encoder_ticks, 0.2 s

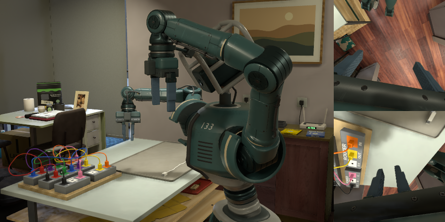R joints 68 119 -69 90 -61 93 85, 210 -597 194, 11 31 -94, -94 35 0, 24. L joints 162 37 -115 95 -33 109 -125, 305 178 471, 0 0 -100, 0 100 0, 110. Torso joints 429. Base. Camera 645 1169 633, -33 -93 -17, -94 34 -1
2824,3403,1259,3077,1359,3111,3012,24,3894,2469,741,3134,1673,3283,629,110,429,0,0,2048

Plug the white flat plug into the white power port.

2869,3507,1166,3115,1403,3077,2996,24,3895,2467,742,3129,1673,3286,628,110,427,0,0,2048
